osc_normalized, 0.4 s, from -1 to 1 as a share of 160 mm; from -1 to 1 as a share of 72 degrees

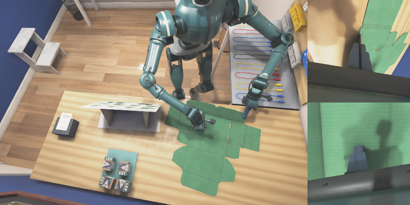R 571 -131 18, 16 40 -90, 93 -37 0, 0. L 584 108 52, 48 -33 -81, 66 -47 58, 2. Base. Camera 787 -400 1035, -42 1 -91, 26 96 -11

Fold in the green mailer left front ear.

[0.000, 0.000, 0.000, 0.000, 0.000, 0.000, 1.00, 0.048, -0.033, 0.015, 0.066, 0.034, -0.056, 0.99, 0.000, 0.000, 0.000]
